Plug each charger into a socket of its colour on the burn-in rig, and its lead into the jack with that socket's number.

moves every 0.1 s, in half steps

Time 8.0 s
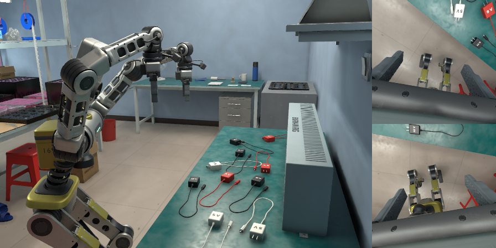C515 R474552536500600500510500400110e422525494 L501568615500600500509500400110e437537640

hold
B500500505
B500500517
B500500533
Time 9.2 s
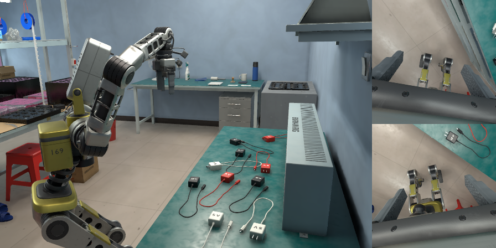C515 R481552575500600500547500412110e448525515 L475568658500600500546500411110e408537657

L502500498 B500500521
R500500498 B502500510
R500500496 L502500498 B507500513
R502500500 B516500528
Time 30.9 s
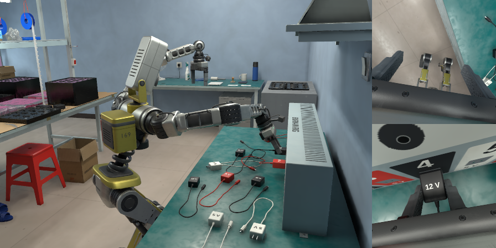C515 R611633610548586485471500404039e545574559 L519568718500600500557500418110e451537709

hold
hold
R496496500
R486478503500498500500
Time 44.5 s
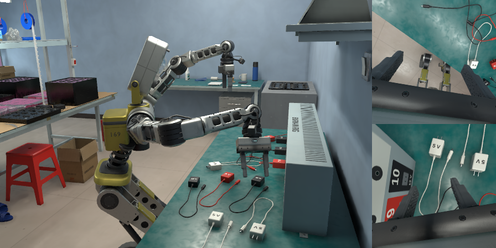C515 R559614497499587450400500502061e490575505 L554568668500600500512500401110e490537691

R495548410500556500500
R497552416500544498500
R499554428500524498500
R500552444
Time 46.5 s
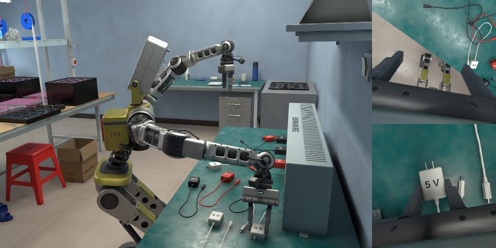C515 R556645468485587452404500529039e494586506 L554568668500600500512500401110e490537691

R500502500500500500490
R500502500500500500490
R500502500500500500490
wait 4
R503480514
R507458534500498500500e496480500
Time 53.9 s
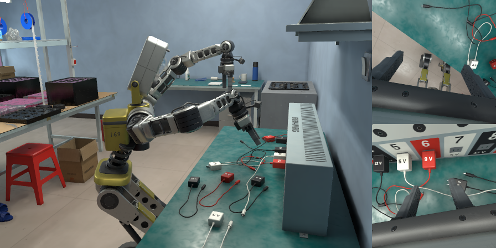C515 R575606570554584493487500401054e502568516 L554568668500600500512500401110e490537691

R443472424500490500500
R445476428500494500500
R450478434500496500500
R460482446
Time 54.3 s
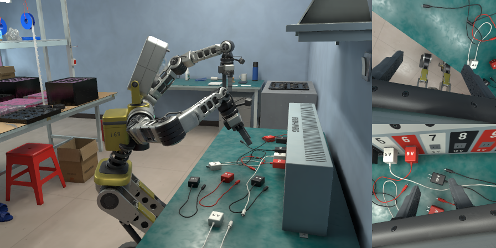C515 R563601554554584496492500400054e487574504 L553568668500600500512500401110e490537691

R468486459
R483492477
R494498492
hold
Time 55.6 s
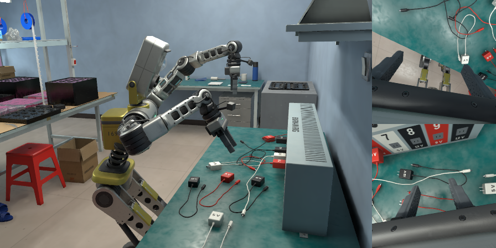C515 R542599526552584486474500403054e462577495 L560568644500600500493500400110e500537681

L500500498 B500500430
B500500425
B500500423
B500500423
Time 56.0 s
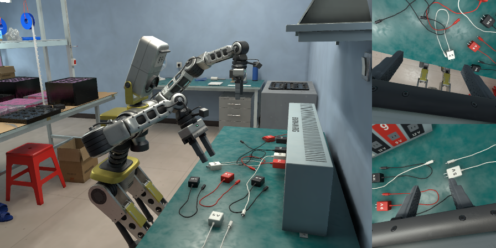C515 R521599507549584476455500411054e432577492 L562568619500600500474500404110e512537665

R500500500 B500500424
B500500427
B500500432
B500500438
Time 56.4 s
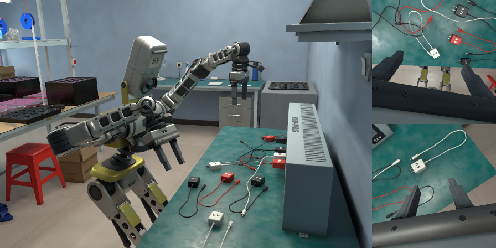C515 R490599489541584465435500424054e403577495 L557568587500600500451500413110e519537646

B500500446
B500500456
R502500500 B500500466
L502500502 B500500477
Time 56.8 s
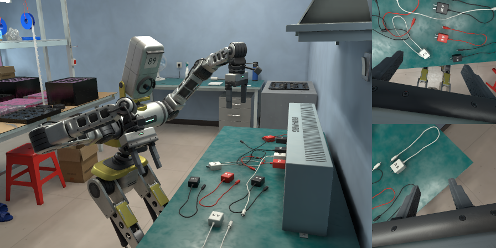C515 R473599483537584460426500433054e386577501 L552568572500600500440500420110e522537634

R502500500 B500500488
R504500502 L502500502
hold
hold
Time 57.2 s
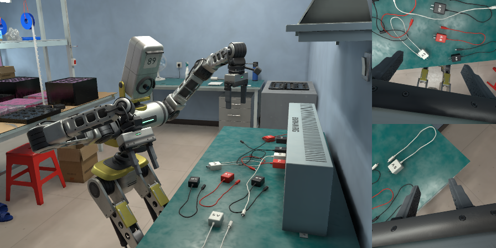C515 R472599483536584459425500434054e384577502 L552568571500600500439500421110e522537632

hold
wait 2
L498502496498500502500
L494506488494498504500
L491510480490498506500
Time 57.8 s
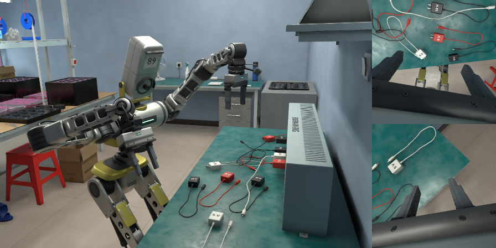C515 R472599483536584459425500434054e384577502 L551569569498600497440496420110e523537633

L487514471486498509500
L483516463481496513500
L478514457477494517500
L472512451473492519500
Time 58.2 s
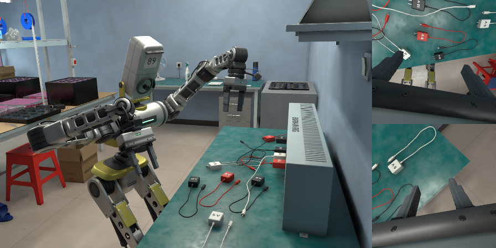C515 R472599483536584459425500434054e384577502 L547572562489598484443481420110e526539634

L466508445471490525500
L460502440469486531500
L454492440467484535500
L450480440464482541500
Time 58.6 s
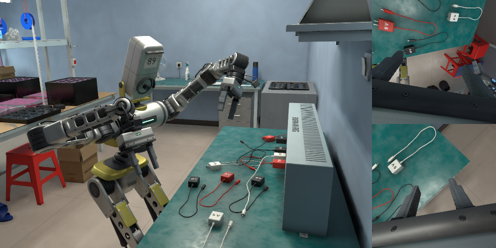C515 R472599483536584459425500434054e384577502 L537572548469585457462448424110e531543637

L448466440464478549500
L450454444464474555500
L454438452466472561500
L461422461467472569500
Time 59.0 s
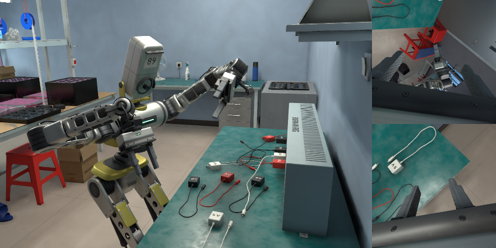C515 R472599483536584459425500434054e384577502 L528562538452558434498424435110e536548642

L473410469469472575500
L487400481473472581500
L502392494477472587500
L522388507478474593500
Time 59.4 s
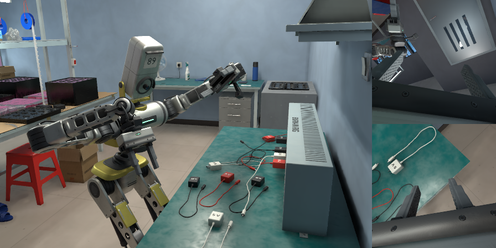C515 R472599483536584459425500434054e384577502 L525538533449504414564435459110e542555648

L541390520480476599500
L563396532482478605500
L580408543486482612500
L598426552488486614500
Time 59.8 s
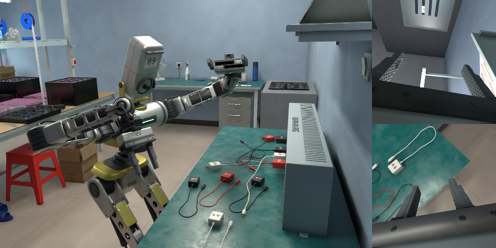C515 R472599483536584459425500434054e384577502 L540516541479463410597501476110e547564656

L610450556492488618500
L614480558496494618500
L604508556500498614500e511544526
L588534551506502608500e509544524
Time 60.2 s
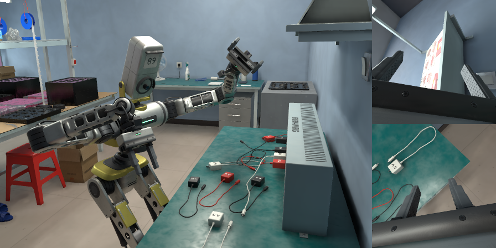C515 R472599483536584459425500434054e384577502 L560513552515458410569569479110e550573663

L566554547510508602500e505536528
L542566544514512599500e503532526
L518578541519514591500e501530526
L497588538525516585500e501532522
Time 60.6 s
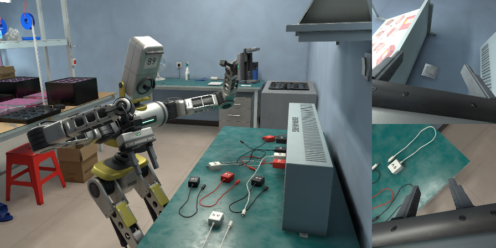C515 R472599483536584459425500434054e384577502 L570529563529491405494599488110e551581669

L477598535531520577500e499526522
L461608535537522569500e499526518
L453616534546522560500e499526514
L447622534550524548500e500522508
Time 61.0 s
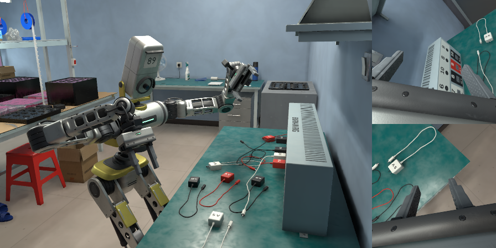C515 R472599483536584459425500434054e384576502 L562553571508530405448582521110e551587673

L447628534555526536500e500520504
L451632534557528528500e502516500
L455630534557530520500e502512496
L461624539555530516500e502510490
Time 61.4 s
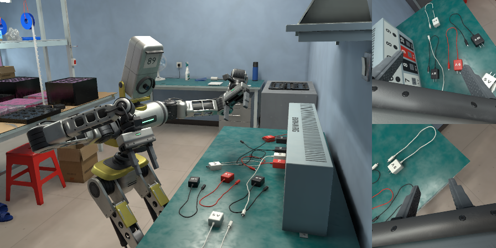C515 R472599483536584459425500434054e384577502 L551581579481565427443554562110e551591674

L464612541552530512500e502510488
L468602543548530510500e502508488
L472590545542530510500e503508486
L476576543538528507500e503508486
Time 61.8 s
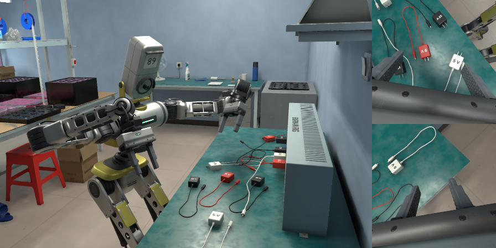C515 R472599483536584459425500434054e384577502 L544602589462583459457524587110e551594672

L480564541532526507500e503506486
L483550535528522507500e500508492
L487538532522518505500e500506494
L491528524516514505500e500506496
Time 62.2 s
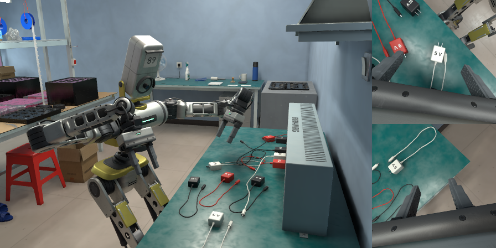C515 R472599483536584459425500434054e384576502 L541613596453587482471505596110e551595670

L495520516512510504500e500506498
L498510510
L498502504502502500500
hold
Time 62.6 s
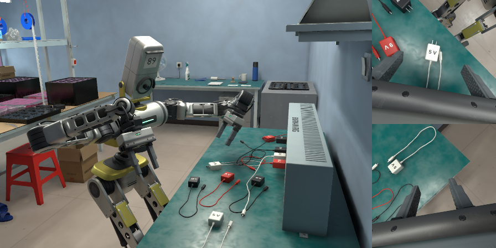C515 R472599483536584459425500434054e384577502 L540615598451586487474500597110e551596670

hold
hold
L498524500500500500460
L494552498500500500460
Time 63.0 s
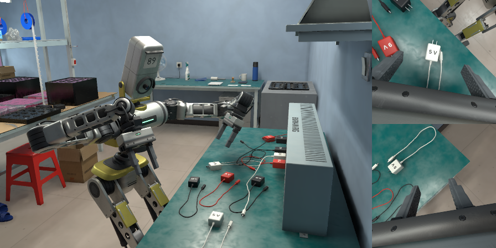C515 R472599483536584459425500434054e384577502 L540618598452586487474500597095e551596670

L490572498500500500460
L486580497500500500473
L480576495
L478566495
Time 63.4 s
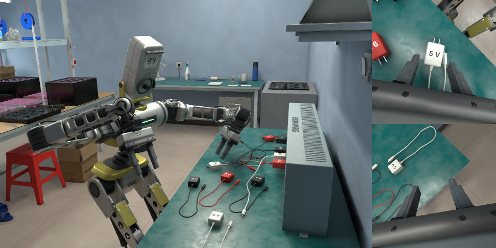C515 R472599483536584459425500434054e384577502 L536635597451586487474500597053e550604673

L478554495e496514506
L482540495
L488524494
L494512494
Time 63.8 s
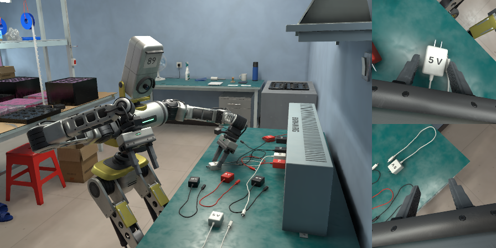C515 R472599483536584459425500434054e384577502 L533642596451586487474500597053e549606673

L501502486
L505500480
L507502478
L505504480
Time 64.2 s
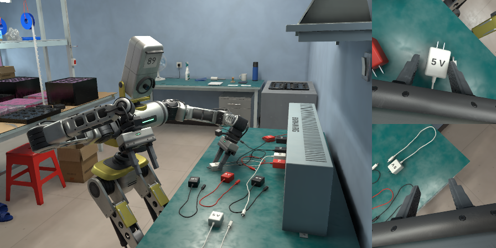C515 R472599483536584459425500434054e384577502 L534643592451586487474500597053e550607670

L503510486
L502516496500500498460
L502512500500500498460
L500504500500500500460
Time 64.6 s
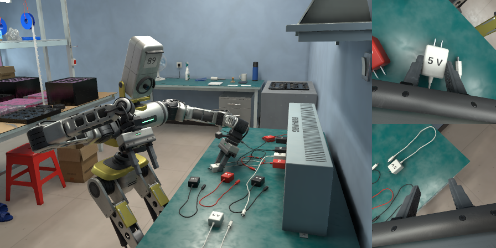C515 R472599483536584459425500434054e384577502 L534645591452587487474500597039e550608668

L500502500500500500490
L500502500500500500490
L500502500500500500490
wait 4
L512480506
L525458517500498500500
